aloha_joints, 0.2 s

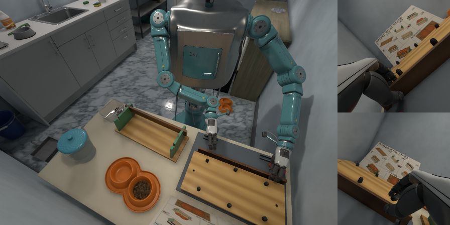R joints 47 -8 -90 68 -30 -73 113, 504 131 73, 53 23 -82, 85 -17 50, 21, tips 15 29 125, 21 65 126, 4 64 125. L joints 29 50 -45 66 5 6 53, 583 401 38, 49 -10 -87, -85 18 -50, 20, tips 15 -29 125, 21 -64 126, 4 -64 125. Torso joints 337. Base. Camera 924 13 787, -63 -17 -76, -22 97 -3
[0.505, 0.872, -0.785, 1.153, 0.084, 0.100, 0.925, 0.21, 0.015, -0.029, 0.125, 0.021, -0.064, 0.126, 0.004, -0.064, 0.125, 0.814, -0.135, -1.578, 1.178, -0.520, -1.271, 1.979, 0.22, 0.015, 0.029, 0.125, 0.021, 0.065, 0.126, 0.004, 0.064, 0.125, 0.337, 0.000, 0.000, 0.000]

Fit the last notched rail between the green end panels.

[0.504, 0.871, -0.784, 1.153, 0.083, 0.098, 0.924, 0.18, 0.015, -0.032, 0.125, 0.021, -0.061, 0.126, 0.004, -0.062, 0.125, 0.815, -0.135, -1.578, 1.178, -0.520, -1.271, 1.978, 0.22, 0.015, 0.029, 0.125, 0.021, 0.065, 0.126, 0.004, 0.064, 0.125, 0.337, 0.000, 0.000, 0.000]
